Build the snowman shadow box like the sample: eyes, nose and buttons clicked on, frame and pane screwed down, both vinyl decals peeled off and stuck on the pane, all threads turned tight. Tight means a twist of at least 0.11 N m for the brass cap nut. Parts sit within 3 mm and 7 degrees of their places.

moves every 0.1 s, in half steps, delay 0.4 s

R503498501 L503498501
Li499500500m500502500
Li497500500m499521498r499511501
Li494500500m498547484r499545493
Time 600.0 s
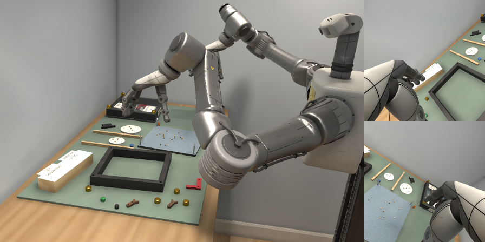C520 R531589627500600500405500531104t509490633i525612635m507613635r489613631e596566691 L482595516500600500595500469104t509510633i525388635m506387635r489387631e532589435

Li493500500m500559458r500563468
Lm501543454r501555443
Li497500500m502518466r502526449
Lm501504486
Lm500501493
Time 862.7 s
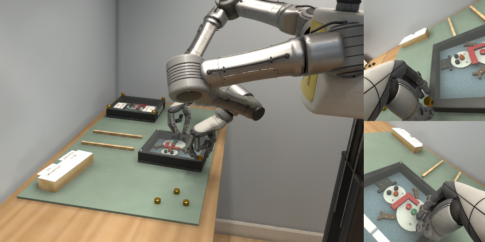C520 R509641600517597481402515490006t517540634i526561636m507562636r489544571e552521658 L526641547501600501589498546024t515469634i525429635m507429635r489456571e510563486

hold
Rm501514506
hold
L498500501
Rm501514505
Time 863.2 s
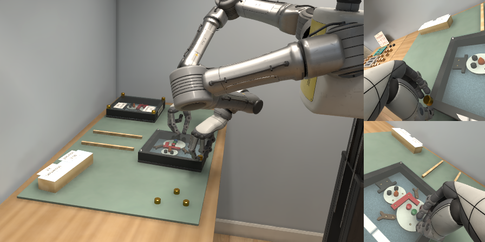C520 R509641599517597481402515490005t517540634i526561636m507562636r489544571e552521658 L526641547500600500582500557024t515469634i525429635m507429635r489456571e511566488

L500498500
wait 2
Lt500501500i500499500m500499500
L501502497501502502500t500498500i500502500m500503500
Rm501513506 L502502496501506502500t501496501i500504501m500504501
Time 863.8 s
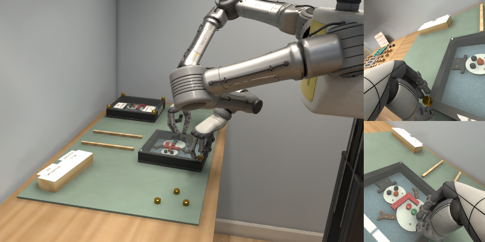C520 R509641600517597481402515490005t517540634i526561636m507562635r489544571e552521658 L526641548500600500582500557024t515469634i525429635m507429635r489456571e511566488

L502500496500510500500i500504500
L501500497500510500500t501496500i500505500m500504500
L502500499500512500500t501495500i500506500m500506500
L502500499500522500500t501495500
L499500498502558499500i500500499m500500499e483454482
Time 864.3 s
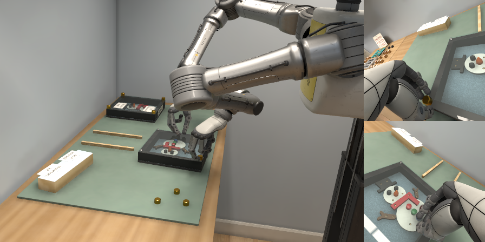C520 R509641600517597481402515490005t517540634i526561636m507562635r489544571e552521658 L526642547500600500584500554018t516467635i525432636m507432636r489456571e511565487

L499500498502594499500t500496498i499504498m500503498
L501500497500608500500t501488496i499506498m500506497r500500498e475420457
Rm500513506 L500498496500612500500t502481493i498510497m500510496r500500497e478412450
L498498497500612500500t502480493m499510496r500500497
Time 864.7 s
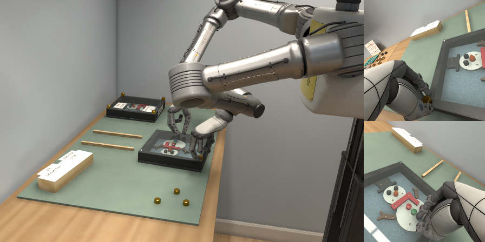C520 R509641600517597481402515490005t517540634i526561636m507562635r489544571e552521658 L526642547500600500595500532012t516464635i526435636m507435636r489456571e509560486

L498498497501612497500t502480493r500500497e494448413
L498498497501612497500t502480493r500500497
Rm501512506 L496498498502612499500t502480493m500509496r500500497e501452442
L497498499502612499500t501481493i499509497r500500497
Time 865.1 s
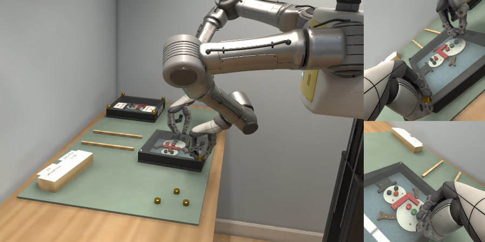C520 R509641600517597481402515490005t517540634i526561636m507562635r489544571e552521658 L526642547499600499587500451010t516463634i525437635m507436635r489456568e505543476

L498498501502612499500t501481493r500499497
L497498502501612497500t501481493r500499497
Rm501513505e496508498 L497498502499612498500t501481493i498508498e499518510
L497498502499610498500t501481493r500499498
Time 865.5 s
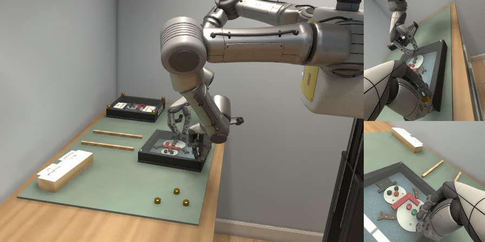C520 R509641599517597481402515490005t517540634i526561636m507561636r489544571e552521658 L526642547499600500519500402009t516462634i525437635m506437635r489456565e504533463

Rm501514505 L498498504499612498500t501481493
L500498504499612498500t501482493r500499499
L500498504499612498500t501482493r499499499
L501498506497612499500t500482493
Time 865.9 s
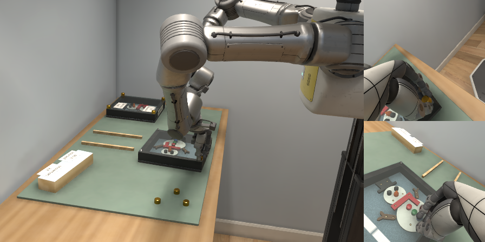C520 R509641599517597481402515490005t517540634i526561636m507561635r489544571e552521658 L525642547499600500439499421009t517462634i526437636m506436635r489455562e504535465

Rm501514506 L503498505498612501500t500482493e517494620
L505498504498610501500t500481493
L505498504498610501500t500481493e526500600
L504498502498612501500t500481493e527506586
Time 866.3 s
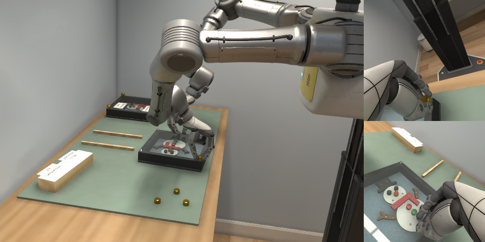C520 R509641599517597481402515490005t517540634i526561636m507561635r489544571e552521658 L525642547500600501400500495009t517462634i525437636m506436635r489454560e505538484

L505498501498612501500t500481493e527498574
Rm500514506 L505498501498612501500t500481493
L505498501498604501500t500481493
L505498501498564501500t500481493
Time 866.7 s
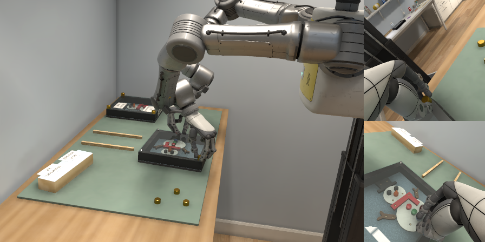C520 R509641600517597481402515490005t517540634i526561636m507561635r489544571e552521658 L525642547500600501430500572009t516462634i525438636m506437635r488454560e510537505

R504510500 Lt500481493
Lt500481493
Lt500481493
Lt500481493
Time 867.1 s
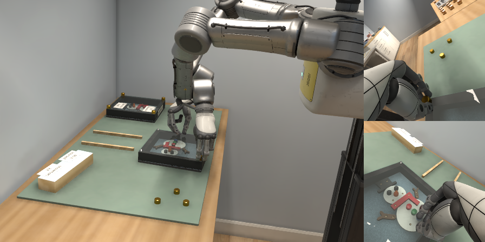C520 R509641600517597481402515490005t517540634i526561636m507562635r489544571e552521658 L525642548500600500493500600009t516462634i525437636m506437635r488454560e515532517

Lt500490497i499504498m500504498
Rm501513507 L504496500502494499500t500501500i500501500m500501500
L504494500502468499500i500499500m500499500
L502488499500424500500t500501500
Rm501514506 L499484498500394500500i499500500m500499500
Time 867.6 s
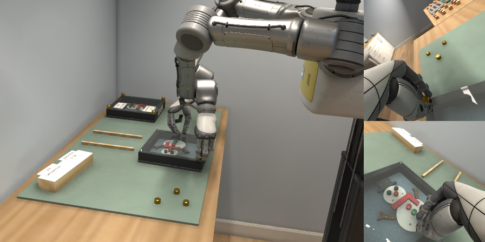C520 R509641600517597481402515490005t517540634i526561636m507561635r489544571e552521658 L526642548500600500494500600009t516462634i525437636m506437635r488454560e515532518

L499488498502386499500t500501500i499500500m500499500
L499492498502386499500t499504500i499496500m500495500r500500501
L499496498502386499500t499505500i500493499m500494500r500502505e475520401
Rm501515505 L498498497502386499500r501503507
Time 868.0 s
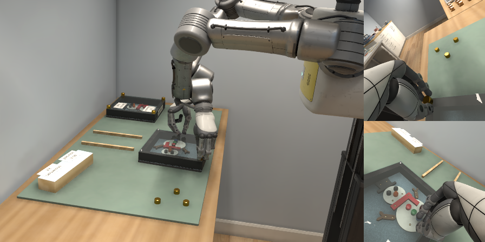C520 R509641600517597481402515490005t517540634i526561636m507561636r489544571e552521658 L526640548500600500456500590013t516464634i526435636m506435635r488454560e511536509

L498500497503386501500t500503500i501497500m501498500r501503507
L501500497503386501500r501501506
L501498497504386500500r500500504
L501498497504384500500e501484407
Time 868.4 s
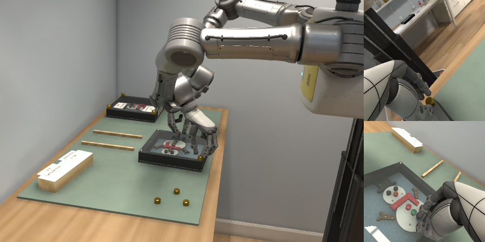C520 R509641600517597481402515490005t517540634i526561636m507561636r489544571e552521658 L526639548500600499403500524021t516468634i525430636m506430635r488455563e505539488

L502500496503384501500
L501498497503386501500r500500501
L503496501504386500500
L505498501503386501500
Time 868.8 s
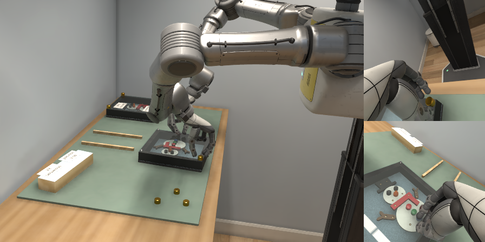C520 R509641600517597481402515490005t517540634i526561636m507561635r489544571e552521658 L525639548500600499419499442025t515470634i526429636m507429635r489457570e504537466

Rm501514506 L504498502503386501500
L500498500502386503500e498536520
L500500496499386503500e499592491
L504502491498386501500
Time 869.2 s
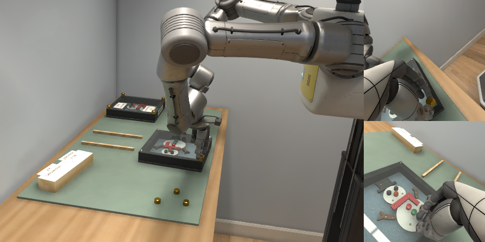C520 R509641599517597481402515490005t517540634i526561636m507562635r489544571e552521658 L526639547501600500493500400025t515470634i526429636m507429635r489457571e504526467

L506500494498384501500e507588552
L504502500498386504500e513584569
L504504502498386504500e520586570
L504508502497386502500e523576568
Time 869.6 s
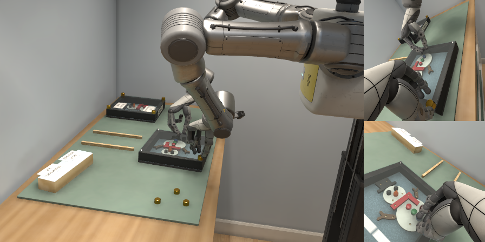C520 R509641600517597481402515490005t517540634i526561636m507562635r489544571e552521658 L525639548502600501572499431025t515470634i526429636m507429635r489457571e504539470

L504512502497386502500e529580557
L505508501497412502500e527566538
L504502500497458502500
hold
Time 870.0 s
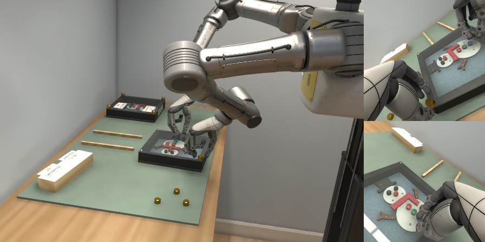C520 R509641600517597481402515490005t517540634i526561636m507561635r489544571e552521658 L526640547501600502599498511025t515470634i526429636m507429635r489457571e508557483

Rm500514506
hold
Li500503499m500501500
L500502500500504500500t501496501i500506500m500505500
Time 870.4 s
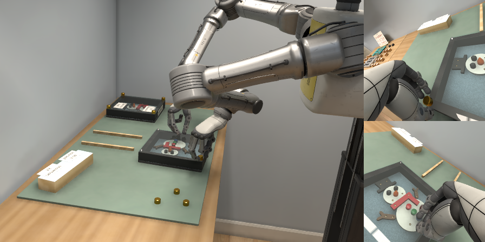C520 R509641600517597481402515490005t517540634i526561636m507561635r489544571e552521658 L526641548500600500581500558025t515470634i526429636m507429635r489457571e511565488

L499502498500506500500i500506500
Rm501514506 L501502497501508502500t501496500i500505500m500505500
L502500499501510502500t501494500i500506500m500505500
L502500499500512500500t501494500i500506500m500505500
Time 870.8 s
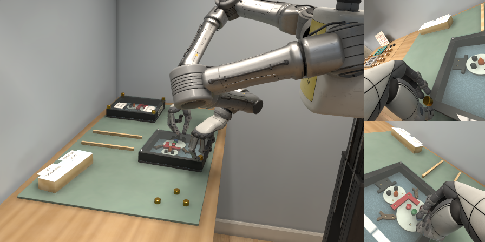C520 R509641600517597481402515490005t517540634i526561636m507561635r489544571e552521658 L526642548500600500582500557022t515469634i526431635m507431635r489457571e511565488

L502498499500518500500t500499500i499502500m500501500
L501500497500550500500t501493497i499504498m500504498r500500499
L499500498502588499500t501486494i498508496m499507496r500500497e477434472
L499500498502608499500t502479492i498510496m499510495e472414461
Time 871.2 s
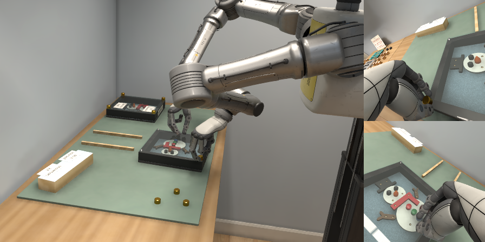C520 R509641600517597481402515490005t517540634i526561636m507561635r489544571e552521658 L526642548499600500586501551012t516465635i526437636m507436636r489457571e511564488

L498498497500612500500t502480493r500500497
L500498496499612498500t502480493r500500497
L500498496499612498500t502480494r500500497e492448414
L498498497502612499500t501480494r500500497e499466399
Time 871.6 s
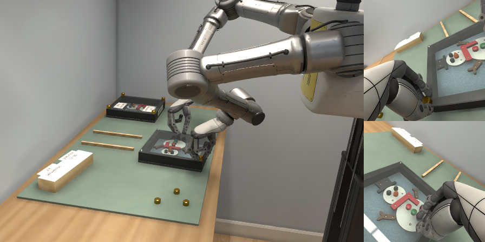C520 R509641600517597481402515490005t517540634i526561636m507561635r489544571e552521658 L526642548499600500600501496010t516464634i526438635m506437635r489457569e506552483

L498498497502614499500t501481494r500499497
L496498498502614499500t501481493r500499497
L497500499501612497500t501481493i498510496r500499497
Rm501514507 L497500499499612498500t501481493
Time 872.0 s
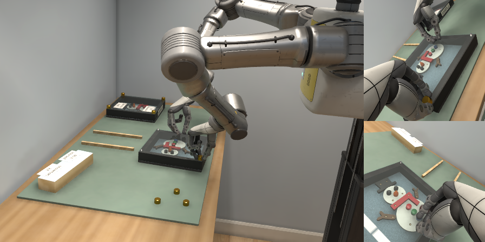C520 R509641600517597481402515490005t517540634i526561636m507561635r489544571e552521658 L526642547499600499563500422009t516463634i526438635m506437635r489457565e504540467

L497500499499612498500t501481493r500499498
L498500501499612498500t501481493e497516539
L498500501499612498500t501482493r500498499
L498500501497612499500t500481494m500508497
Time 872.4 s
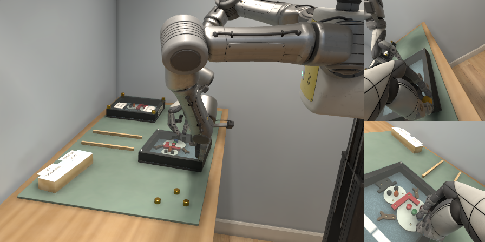C520 R509641599517597481402515490005t517540634i526561636m507561635r489544571e552521658 L526642547499600500482500402009t516463634i526437635m506437635r489455562e504533462

Rm501515506 L499498503497612499500t500482494
L499498503498610501500t500482494
L501500502498610501500t500482493m500508496
L501500502498612501500t500482493
